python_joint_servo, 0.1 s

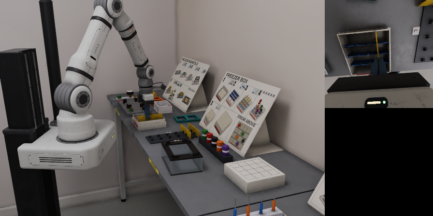R joints -59 28 124 0 29 35, 282 366 908, 0 -1 -100, 41 -91 1, 1. Torso joints 530. Base. Camera 554 -1178 1410, -12 95 -28, 99 12 -3
arm.servo_j([-1.027, 0.482, 2.158, -0.007, 0.510, 0.607])
arm.gripper.move(0.001)
torso.move(0.530)
base.move(0.000, 0.000, 0.000)

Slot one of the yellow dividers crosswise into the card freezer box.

arm.servo_j([-1.027, 0.494, 2.158, -0.007, 0.497, 0.607])
arm.gripper.move(0.000)
